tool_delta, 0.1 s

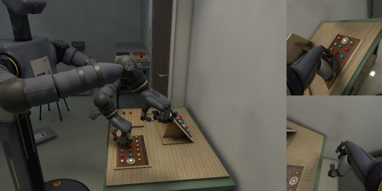R 52 372 639, 0 100 0, 98 0 -20, 28, tips 16 17 107, 16 77 108, 6 43 74, -10 40 66, -21 39 59. L -91 590 828, 0 100 0, -93 0 36, 3, tips 18 -34 106, 18 -58 108, 6 -45 62, -10 -42 56, -22 -42 51. Base. Camera 625, 0 39 92, 100 -1 0

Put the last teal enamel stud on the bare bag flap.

R500500500500500500501t500500499i500500500m500500500r500500500l500500499 L501499504500500500497t501491496i502510494m500500500r500501501l501500501 B500500500
